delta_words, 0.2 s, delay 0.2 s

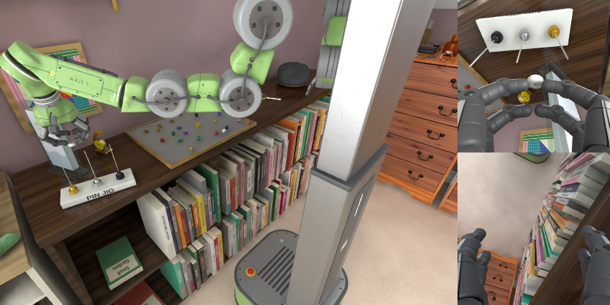R 469 463 1226, 0 100 0, -93 0 37, 126, tips 18 -74 147, 18 74 147, -18 74 147, -18 -74 147. L -478 363 640, -12 94 32, -93 1 -38, 14, tips 18 17 131, 18 -14 131, -18 -9 129, -18 9 129. Base. Camera 549, -2 55 83, 100 3 0

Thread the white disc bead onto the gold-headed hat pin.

R right 0 L left 35 down 5 near 37 ccw 7 close 14t500497498i500504498m500500500r500500500 B500500500
